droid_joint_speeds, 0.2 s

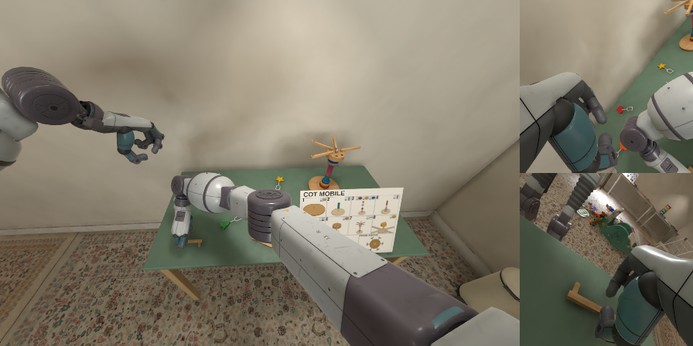R joints 75 -17 -89 37 104 -90 -127, 540 313 34, -8 14 -99, -99 8 9, 8, tips 24 38 133, 26 78 136, 9 54 93. L joints 80 75 -54 121 76 -68 22, 618 331 445, 1 1 -100, -92 39 0, 8, tips 24 -38 133, 26 -78 135, 9 -54 92. Torso joints 528. Base. Head -2 43. Camera 161 -4 788, 73 -3 -69, -4 -100 0

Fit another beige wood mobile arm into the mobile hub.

[-0.11, -0.04, 0.00, -0.21, -0.08, 0.02, -0.19, 0.94, 0.000, 0.000, 0.000, 0.000, 0.000, 0.000, 0.000, 0.000, 0.000, 0.00, 0.01, 0.00, 0.00, 0.00, 0.00, 0.00, 0.94, 0.000, 0.000, 0.000, 0.000, 0.000, 0.000, 0.000, 0.000, 0.000, 0.000, 0.000, 0.000, 0.00, 0.00, 0.00]
